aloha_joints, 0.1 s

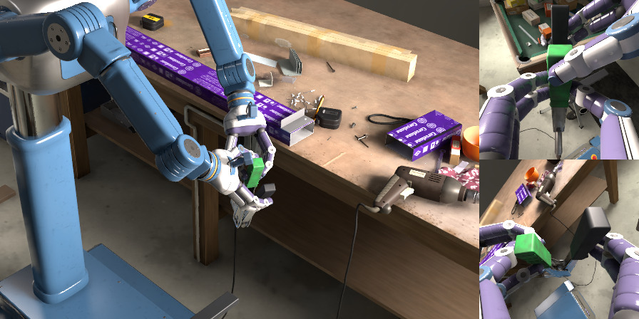R joints 118 -9 67 74 -57 8, 689 38 284, 15 80 -58, 71 -50 -49, 89, tips 0 -58 144, 12 48 147, -12 48 147. L joints 138 -14 112 -46 36 126, 645 69 272, 64 -43 -64, -52 -85 5, 19, tips 0 19 145, 12 -18 146, -12 -17 146. Torso joints 828. Camera 1586 -979 1292, -56 60 -57, 72 69 1
[2.404, -0.240, 1.948, -0.811, 0.624, 2.200, 0.15, 0.000, 0.019, 0.145, 0.012, -0.018, 0.146, -0.012, -0.017, 0.146, 2.059, -0.163, 1.174, 1.300, -0.990, 0.139, 0.70, 0.000, -0.058, 0.144, 0.012, 0.048, 0.147, -0.012, 0.048, 0.147, 0.828]

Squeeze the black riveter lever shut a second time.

[2.413, -0.237, 1.959, -0.811, 0.630, 2.196, 0.04, 0.000, -0.008, 0.131, 0.012, 0.004, 0.137, -0.012, 0.003, 0.137, 2.041, -0.153, 1.156, 1.297, -1.003, 0.143, 1.00, 0.000, -0.078, 0.144, 0.012, 0.080, 0.143, -0.012, 0.080, 0.143, 0.828]
